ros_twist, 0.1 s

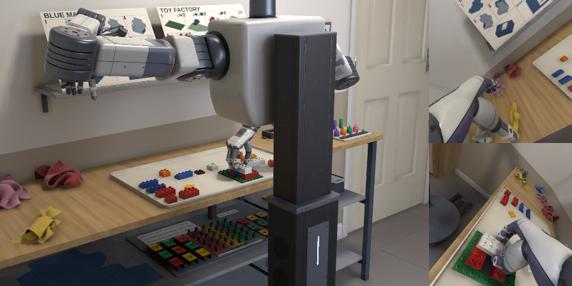R 398 -193 52, 2 1 -100, 1 100 1, 26, tips 14 25 124, 23 66 125, 6 66 125, -10 42 56, -22 42 51. L 380 381 397, 0 0 -100, -100 0 0, 96, tips 15 12 123, 21 -106 124, 4 -106 125, -13 -107 122, -28 -104 102. Base. Camera -1052 956 658, 78 -56 -27, -59 -81 -3

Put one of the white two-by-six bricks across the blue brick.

right_twist: {linear: {x: 0.000, y: 0.000, z: 0.000}, angular: {x: 0.00, y: 0.00, z: 0.03}}
right_gripper: {position: 0.011}
right_thumb: {thumb_x: 0.000, thumb_y: 0.000, thumb_z: 0.000}
right_index: {index_x: 0.000, index_y: 0.000, index_z: 0.000}
right_middle: {middle_x: 0.000, middle_y: 0.000, middle_z: 0.000}
right_ring: {ring_x: 0.000, ring_y: 0.000, ring_z: 0.000}
right_little: {little_x: 0.000, little_y: 0.000, little_z: 0.000}
left_twist: {linear: {x: 0.000, y: 0.000, z: 0.000}, angular: {x: 0.00, y: 0.00, z: 0.00}}
left_gripper: {position: 0.096}
left_thumb: {thumb_x: 0.000, thumb_y: 0.000, thumb_z: 0.000}
left_index: {index_x: 0.000, index_y: 0.000, index_z: 0.000}
left_middle: {middle_x: 0.000, middle_y: 0.000, middle_z: 0.000}
left_ring: {ring_x: 0.000, ring_y: 0.000, ring_z: 0.000}
left_little: {little_x: 0.000, little_y: 0.000, little_z: 0.000}
cmd_vel: {linear: {x: 0.000, y: 0.000}, angular: {z: 0.00}}
